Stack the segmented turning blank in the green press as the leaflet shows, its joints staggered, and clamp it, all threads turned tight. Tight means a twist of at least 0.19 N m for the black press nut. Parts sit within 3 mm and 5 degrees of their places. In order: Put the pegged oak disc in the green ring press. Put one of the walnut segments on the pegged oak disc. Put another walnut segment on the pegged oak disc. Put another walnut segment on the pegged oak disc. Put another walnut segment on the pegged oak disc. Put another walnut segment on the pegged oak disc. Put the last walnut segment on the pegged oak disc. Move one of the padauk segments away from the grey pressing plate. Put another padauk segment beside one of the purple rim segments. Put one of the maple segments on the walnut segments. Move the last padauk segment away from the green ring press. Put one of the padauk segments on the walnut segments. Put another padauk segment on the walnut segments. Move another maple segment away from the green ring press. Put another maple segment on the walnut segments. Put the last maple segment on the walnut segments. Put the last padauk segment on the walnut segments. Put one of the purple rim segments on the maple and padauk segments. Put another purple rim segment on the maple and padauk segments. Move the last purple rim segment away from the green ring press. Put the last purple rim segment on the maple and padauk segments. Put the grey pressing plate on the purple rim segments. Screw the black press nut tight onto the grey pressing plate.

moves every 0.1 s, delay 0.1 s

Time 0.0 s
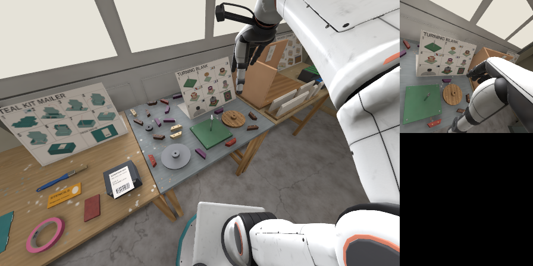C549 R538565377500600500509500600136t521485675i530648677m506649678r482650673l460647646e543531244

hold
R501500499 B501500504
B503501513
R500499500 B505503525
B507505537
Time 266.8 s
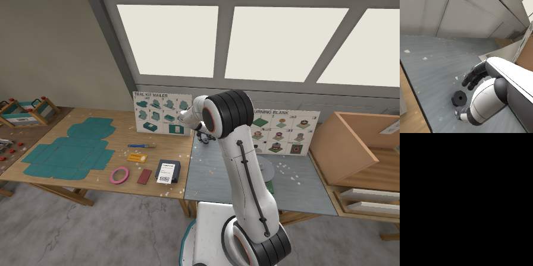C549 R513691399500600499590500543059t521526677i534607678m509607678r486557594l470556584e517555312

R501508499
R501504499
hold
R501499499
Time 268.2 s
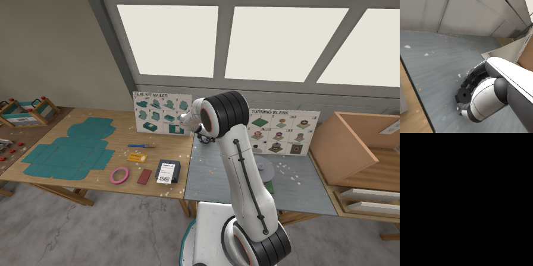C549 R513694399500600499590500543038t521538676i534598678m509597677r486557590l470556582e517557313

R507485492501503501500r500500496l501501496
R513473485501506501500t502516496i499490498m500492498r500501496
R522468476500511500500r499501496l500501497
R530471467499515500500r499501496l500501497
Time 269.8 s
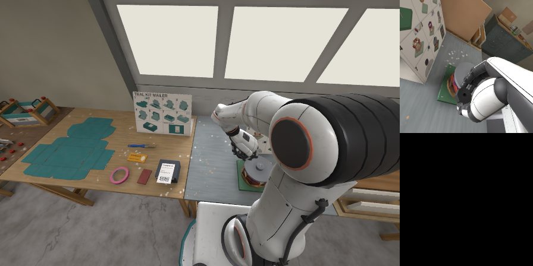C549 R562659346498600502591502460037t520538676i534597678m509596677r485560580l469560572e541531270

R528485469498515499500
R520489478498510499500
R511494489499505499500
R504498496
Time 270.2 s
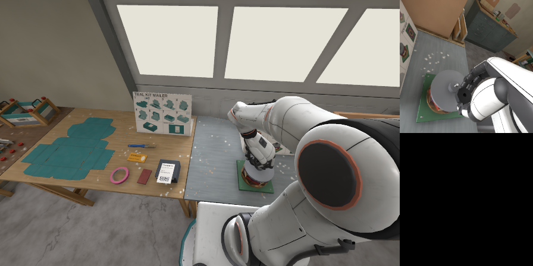C549 R572653335498600501582502443037t520538676i534597678m509596677r485560580l469560572e543530262

Rt503513497i499492499m500494499r500502499
R500500500499500499500t503510498i499494499m500496499
R502500500499500499500
R510502500500500499500
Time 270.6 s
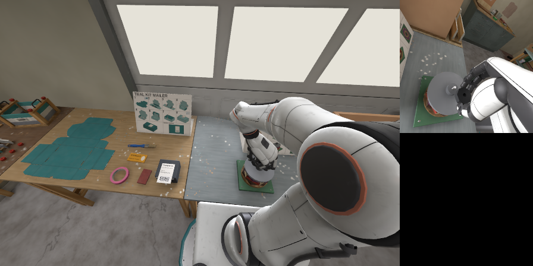C549 R573653334499600501582501443038t522537676i534598678m509596678r486561579l469560572e543530263

R519504501t501511498
R523505500501501499500
R521505500501500498500t501513497i499492498m500495498
R513506500t501515496i499491498m500494498
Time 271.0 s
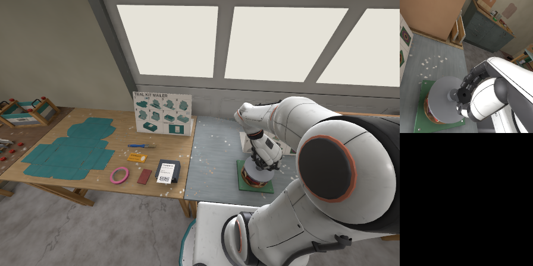C549 R580655334500600501582500442038t521537677i534598678m509596677r486561579l469560572e544531265

R505506500t502517496m500493498
R500505500
R500504499t502511498i499494499m500496499
R500505499
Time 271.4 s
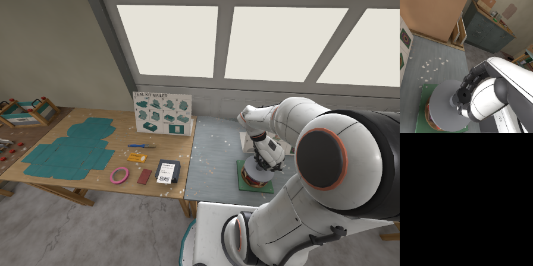C549 R583657335501600501582500443037t521538676i534597678m509596677r486561579l469560572e544531266

R500506499t502512497i499493498
R500506499t502513497i499492498m499495498
Rt502515496i499491498m499494498
Rt502517496m500494498
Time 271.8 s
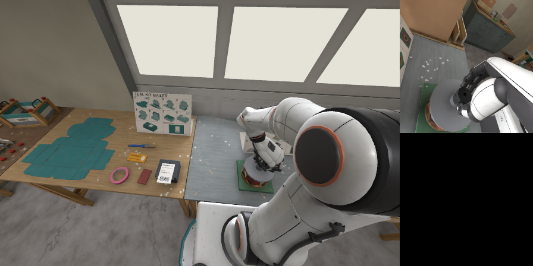C549 R583659335502600501582500443038t521537676i534597678m508595677r486561579l469560572e544531267

hold
R501500500500500499500i498491498
R500503500498501495500
R499506500496502492500
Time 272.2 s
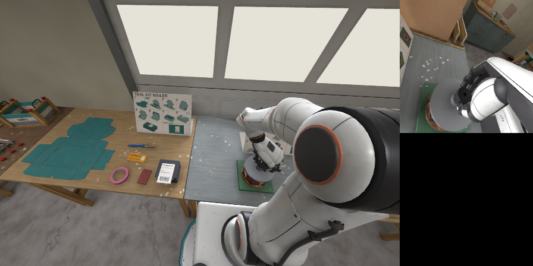C549 R583659335503600501582498442037t521537676i534597678m509595677r486561579l469560572e544531269

R499506500496510494500
R501504500498519498500
R502504500499526500500
R502504500500528500500
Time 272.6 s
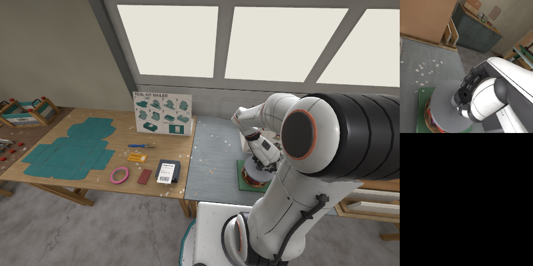C549 R583660335509599496569490428037t520537676i533596677m509595677r486561579l469560572e545533280

R502504500500525500500
R502504499500518500500
R502504499499510500500
Rt506517496
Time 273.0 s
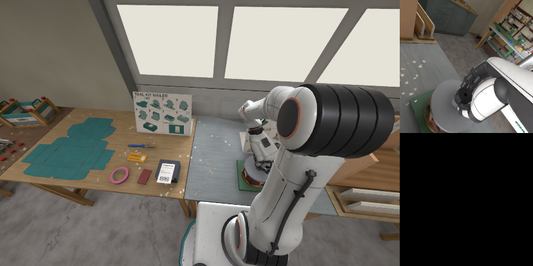C549 R583660335508599494543491410037t519537676i533596677m509595677r486561579l469560572e547536287

hold
R501504498500500500500
Rt504513497i499494498m500496499
R502503498t501504500i500498500m500499500
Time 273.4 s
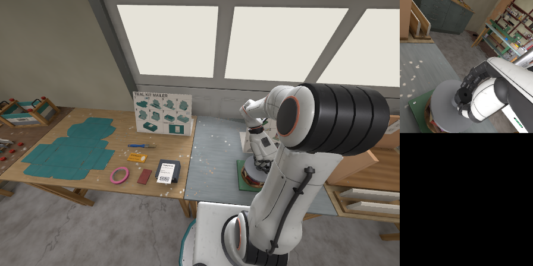C549 R583660335508599493542491410037t520538676i534597677m509595677r486561579l469560572e547536287

Rt499500500i500501500m500501500
Rt500499500i500501500
R502502498500500501500t500499500i500502500m500502500
R504497494504500504500t500499500i500503500m500503500
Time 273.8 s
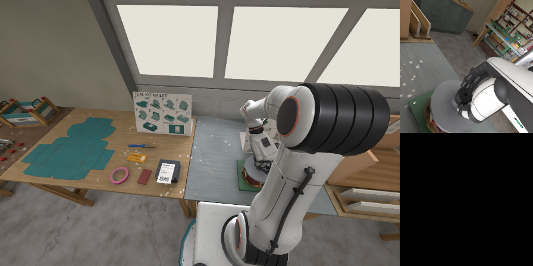C549 R583661335508599493542490410041t519535676i534598677m509597677r486561579l469560572e548536287

R508492489507500506500t501496500i500505500m500506500r500499502l500499502
R517492490505500505500t502496500
R525496493t503500500m500504501r500497508l501497507
R525499489t505506500r500498505l502496506
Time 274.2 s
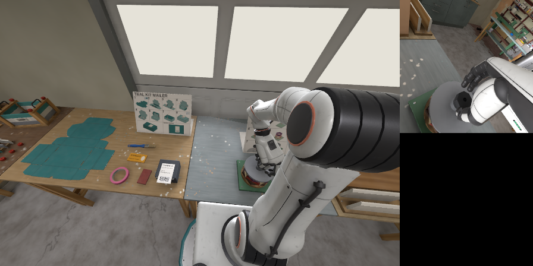C549 R587659333501600500542499409060t518521677i534603677m509602677r486560581l468559574e549534280

R519499480t504510499i500501501r500498509l501498507
R508499473t501511499r500499507l501499505
R496499472t498510498l500501504
R484499477t495507499l501500502
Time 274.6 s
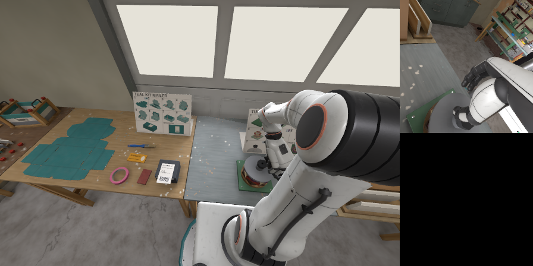C549 R593659324500600500542500409053t527529677i534604678m509604678r486557592l470555583e548532273

R475500484t493502500r500500501
R473501498t493497501
R474501509t494494501
R481501520t496491501
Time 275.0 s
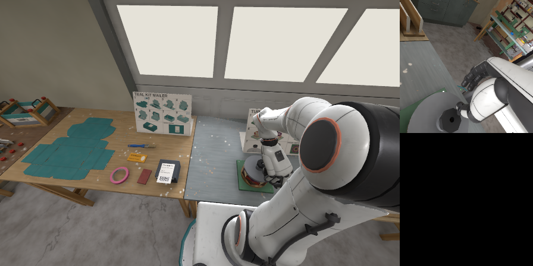C549 R584659320501600500542499409044t521539675i534604678m509604678r486557593l470555584e546531270

R491501527t499489501
R504501528t502489501
R516500523t505491501
R525500513t507495501
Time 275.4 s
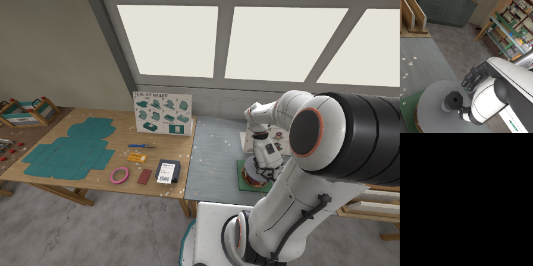C549 R582659330501600499542498409056t514526676i534604678m509604678r486557593l470555584e548533278

R528500503t508500501
R525499490t507504501
R519499480t505508500
R508499473t502510500
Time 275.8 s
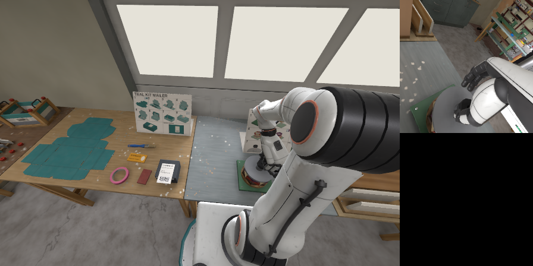C549 R592659330500600499542499409063t524520677i534604678m509604678r486557593l470555584e550533277

R497500472t499510499
R484500476t495509499
R475500484t492504499
R471500498t491499500
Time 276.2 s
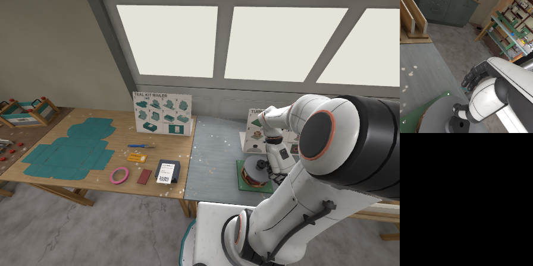C549 R590659320501600500541500409047t528535676i534604678m509604678r486557593l470555584e546531269

R474501510t492494500
R482501520t495491501
R492501527t498489501
R505501527t502490501
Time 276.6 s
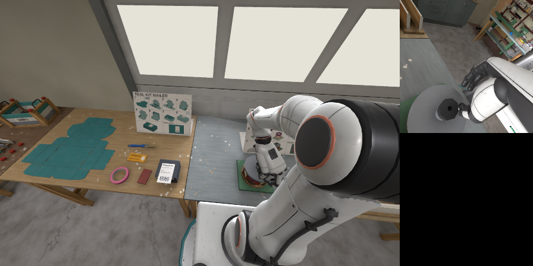C549 R581659325502600499542499409048t516535675i534604678m509604678r486557593l470555584e546532274

R515500523t505492501
R524499514t508496501
R528500503t508501501
R526500490t508505501
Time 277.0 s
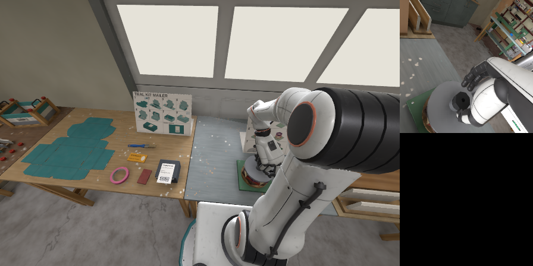C549 R587659332501600499542499409062t518521677i534604678m509604678r486557593l470555584e549534280

R519499480t505508500
R508499473t502510499
R497500472t499509499
R484500477t496508499
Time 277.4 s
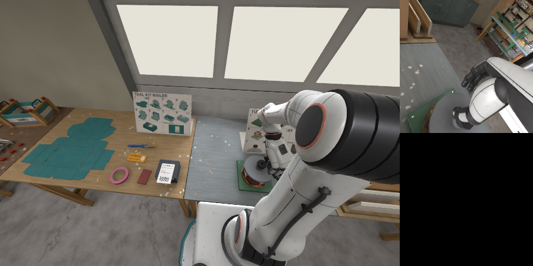C549 R593660324500600500542500409055t528527677i534604678m509604678r486557593l470555584e548532273

R475500485t493503500
R472500498t491498500
R474501508t492494501
R484501508t494490501
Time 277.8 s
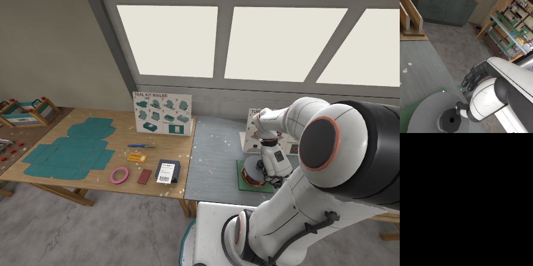C549 R584659320501600500542499409043t522539675i534604678m509604678r486557593l470555584e546531270

Rt498488501
R500500502t500490501
Rt501492501
Rt503494501
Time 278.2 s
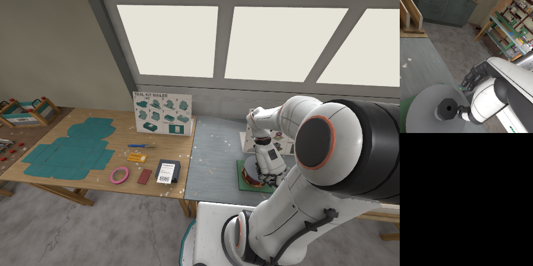C549 R581660322501600499542499409053t517529676i534604678m509604678r486557593l470555584e546531271

hold
Rt504497500
Rt505497500
R500500506t505498500
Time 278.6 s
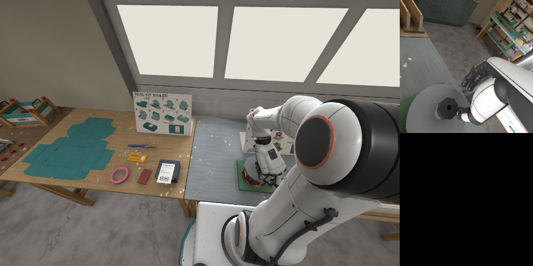C549 R581660322501600499542499409055t518527676i534604678m509604678r486557593l470555584e546531271

R498500517t506498501
R500500524
R509500526t507500501
R520500519t508502500
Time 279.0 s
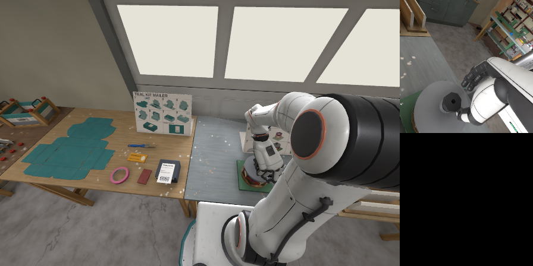C549 R581660329501600499542499409058t519524677i534604678m509604678r486557593l470555584e547533278

R527500509t507504500
R527500496t505506499
R523499485t502508499
R515499477t500508499
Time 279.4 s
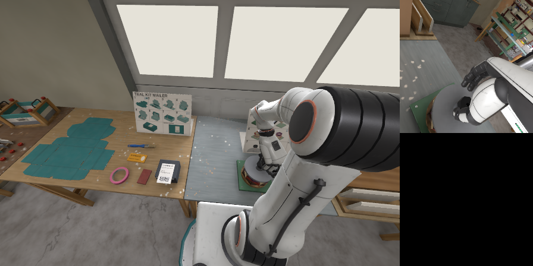C549 R591660331500600499542499409058t526524677i534604678m509604678r486557593l470555584e550533279

R503500472t498508499
R491500473t496506499
R480500479t494504499
R474500490t493500500
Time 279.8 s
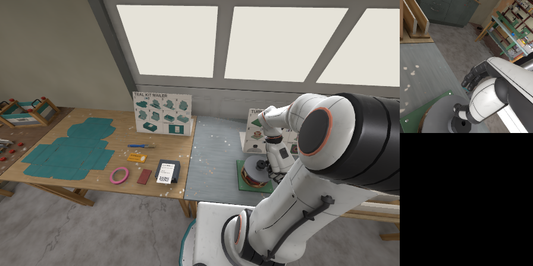C549 R591660321501600500542500409048t528534676i534604678m509604678r486557593l470555584e547531271

R473500502t492496501
R477501514t494492501
R484501523t496489502
R496501527t500488502
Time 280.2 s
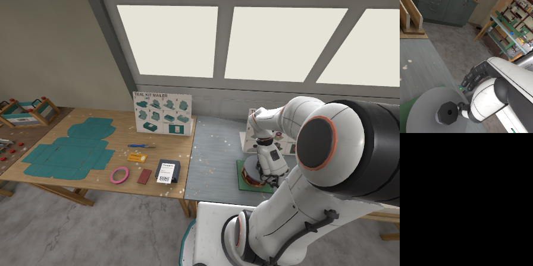C549 R581660323502600500542499409046t517537675i534604678m509604678r486557593l470555584e546532273

R509501526t503490502
R514500519t506494501
R510500510t509498500
Rt507502500
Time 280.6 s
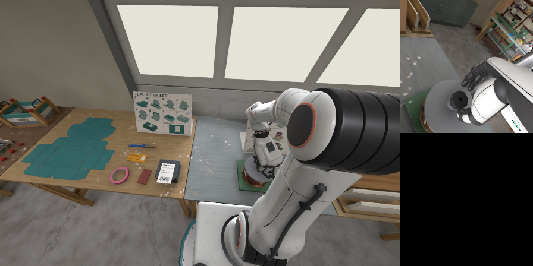C549 R584660332501600499542499409059t518523677i534604678m509604678r486557593l470555584e548534280

Rt504503500
R500499499t503504500
R499499501500497500500t501502500i500493500m500495500
R498500506500491500500t500502500i500488500m500489500
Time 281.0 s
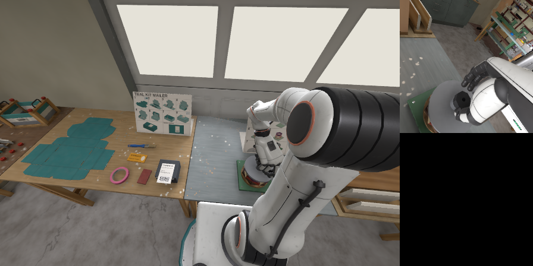C549 R584660332501600499542499409058t522524677i534604678m509604678r486557593l470555584e548534280

R497501508500488500500i500486500m500488500
R498500504500489500500i500493500m500489500
R499500501500492500500t499504499i500497499m500499499
Rt500511498i499493497m500497497r500500498l500500499
